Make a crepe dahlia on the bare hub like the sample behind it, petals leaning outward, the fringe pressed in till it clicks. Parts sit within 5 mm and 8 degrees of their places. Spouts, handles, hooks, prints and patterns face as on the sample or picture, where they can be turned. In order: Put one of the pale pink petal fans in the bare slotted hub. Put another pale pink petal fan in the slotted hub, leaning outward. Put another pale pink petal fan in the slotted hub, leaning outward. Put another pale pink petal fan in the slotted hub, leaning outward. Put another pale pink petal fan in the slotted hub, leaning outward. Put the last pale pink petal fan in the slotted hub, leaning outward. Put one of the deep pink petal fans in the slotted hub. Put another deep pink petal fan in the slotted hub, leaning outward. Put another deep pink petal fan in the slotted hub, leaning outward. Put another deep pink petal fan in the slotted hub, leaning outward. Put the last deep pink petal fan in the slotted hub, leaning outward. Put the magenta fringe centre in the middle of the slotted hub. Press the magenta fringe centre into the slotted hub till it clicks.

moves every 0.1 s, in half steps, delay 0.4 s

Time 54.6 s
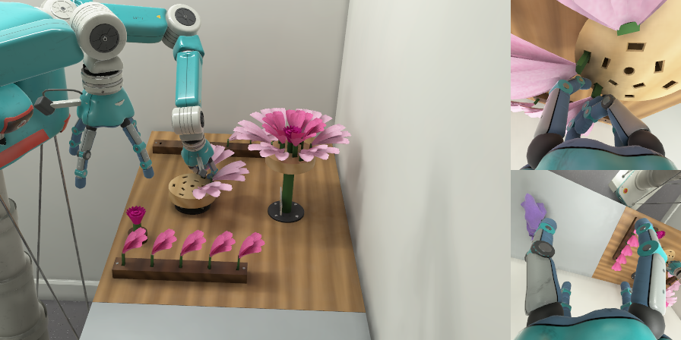C532 R446632461499600500543500590126t500427623i572500623m500572623r428500623e381592434 L474724604515592535453538421000t500477579i518500622m500506596r482500623e455636645

L487428527495520496500i499500502e476442546
L486440557494534497500
L489458587492548502500
L491476613492560506500
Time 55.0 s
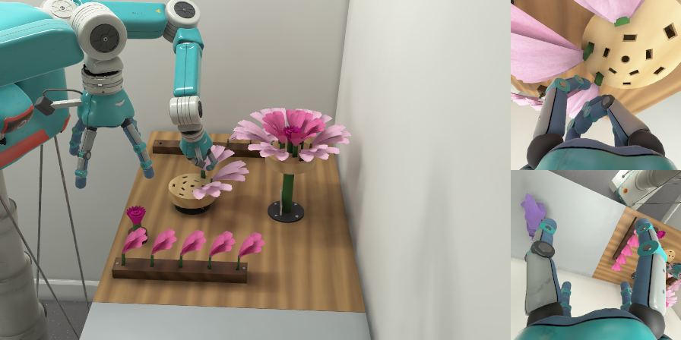C532 R446632461499600500543500590126t500427623i572500623m500572623r428500623e381592434 L472713603517593534450538422000t500477580i519500622m500506596r482500623e453630649

L493488625493566508500
L498502627496566509500
L510512623497560506500
L526528615498552505500
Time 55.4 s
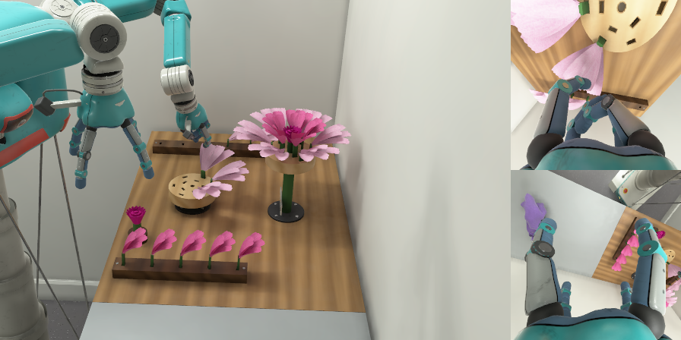C532 R446632461499600500543500590126t500427623i572500623m500572623r428500623e381592434 L470704620526594521427534441000t500477580i518500623m500506596r482500623e438615667

L537544607499544503500
L544556594498536501500
L546560580500528500500
L545558560500520500500
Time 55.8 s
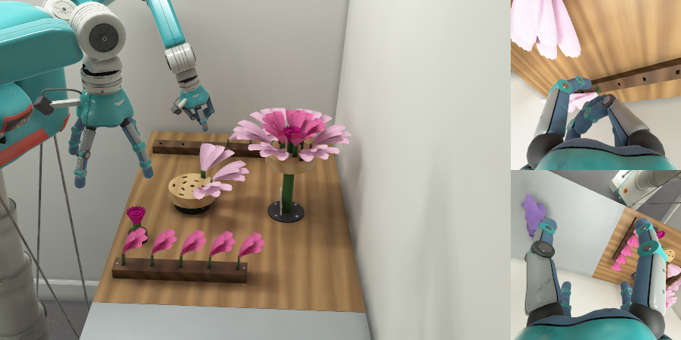C532 R446632461499600500543500590126t500427623i572500623m500572623r428500623e381592434 L473708649527596506406528481000t500477579i518500623m500506596r482500623e421604677

L538552539500514500500
L530544518500508500500
L522534507
L514522502
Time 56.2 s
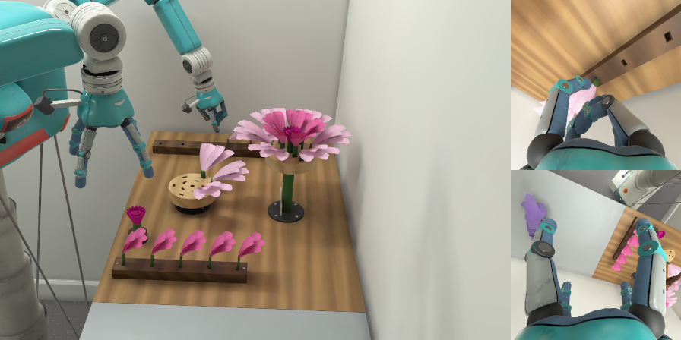C532 R446632461499600500543500590126t500427623i572500623m500572623r428500623e380592434 L482720664527596501404527497000t500477580i518500623m500506596r482500623e425611676

L509512500e517512489
L504504498
hold
hold
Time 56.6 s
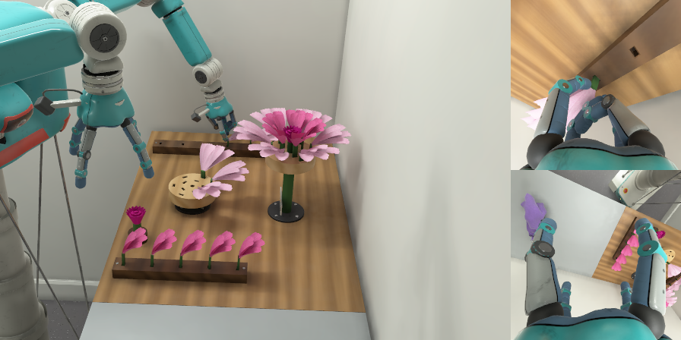C532 R446632461499600500543500590126t500427623i572500623m500572623r428500623e380592434 L487728667527596500404527500000t500477579i518500623m500506596r482500623e430618674

hold
L498502501
L500508500
L502510499502502499500
L502508499
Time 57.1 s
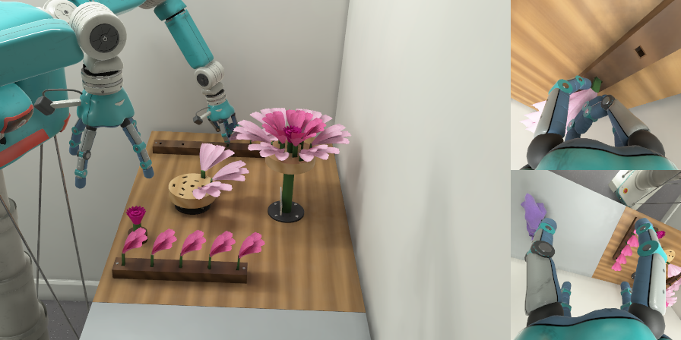C532 R446632461499600500543500590126t500427623i572500623m500572623r428500623e380592434 L488729666527596500404527500000t500477580i518500623m500506596r482500623e432618673

hold
hold
hold
Li489500498r510500499
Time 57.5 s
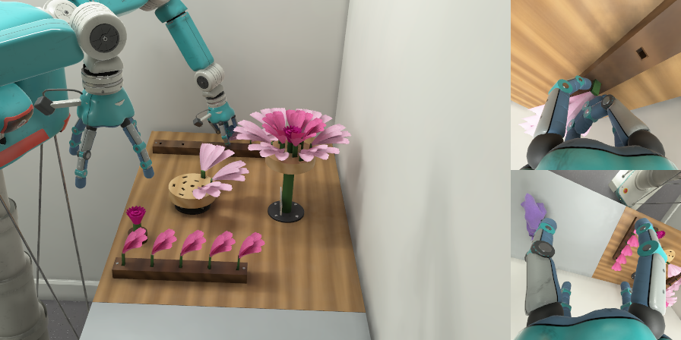C532 R446632461499600500543500590126t500427623i572500623m500572623r428500623e381592434 L488731666528596500404528501000t500477580i518500623m500506596r482500623e433620672

hold
Li489500497r510500498
L500498500i488500496r512500496
Li488500495r512500495
Li488500495r513500495
Li487500494r513500494
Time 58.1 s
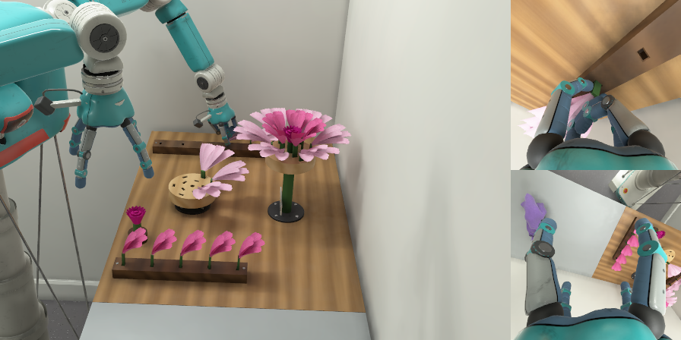C532 R446632461499600500543500590126t500427623i572500623m500572623r428500623e381592434 L488731666528596500404528501000t500477580i511500623m500506596r489500623e433620672

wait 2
L500492500
L500484500
L499470498
L495456496499502498500
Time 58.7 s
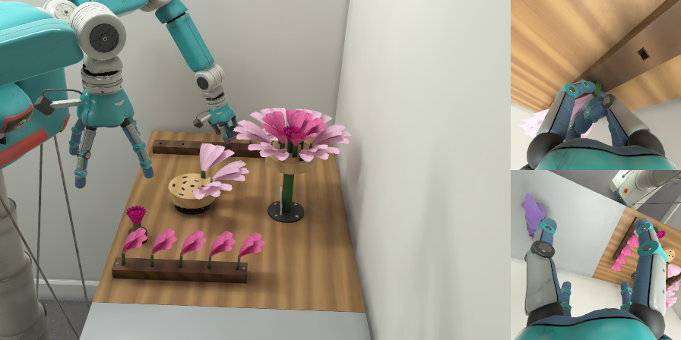C532 R446632461499600500543500590126t500427623i572500623m500572623r428500623e381592434 L488731666528596500404528501000t500477579i510500623m500506596r490500623e433620672

L481442485498508496500
L467432472499512494500
L450424456500520491500
L437420443499528489500
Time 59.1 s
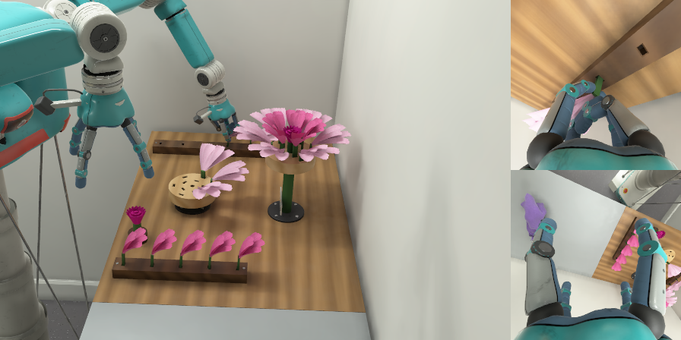C532 R446632461499600500543500590126t500427623i572500623m500572623r428500623e381592434 L488726666528596500404528502000t500477580i510500623m500506596r491500623e431616673

L432426429497538490500
L436436416495548491500
L447452401495564496500
L459466391496578497500
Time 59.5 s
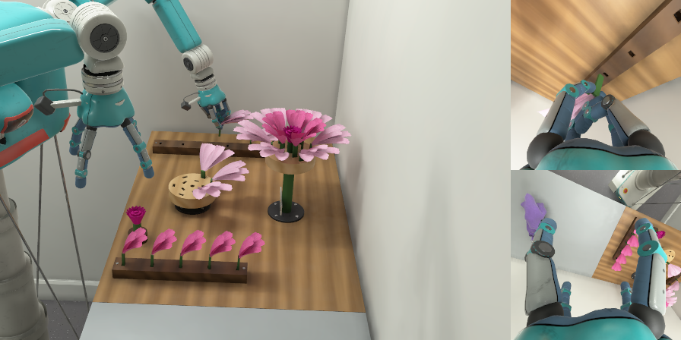C532 R446632461499600500543500590126t500427623i572500623m500572623r428500623e381592434 L477708655534594494408535519000t500477579i510500623m500506596r491500623e419604678

L469478383497586499500
L474482376498592501500
L475484373498596501500
L475484373498596501500
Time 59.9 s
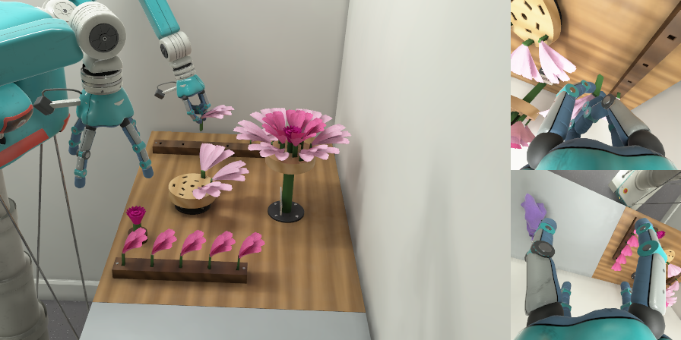C532 R446632461499600500543500590126t500427623i572500623m500572623r428500623e381592434 L466699632530592475430539560000t500477579i510500623m500506596r491500623e412598678

L476486375500594500500
L478490383499590498500e588546452
L484506403497578499500
L493524425498564501500
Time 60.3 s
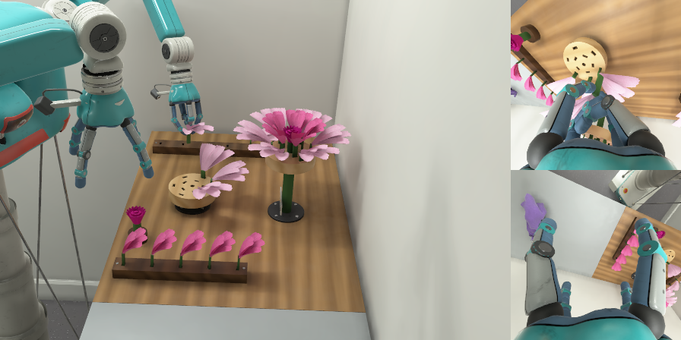C532 R446632461499600500543500590126t500427623i572500623m500572623r428500623e381592434 L461696608509592462477539589000t500477580i509500623m500506596r491500623e423604676

L499548455500544500500
L510562479499528498500
L511566494500520500500
L511560499500514500500
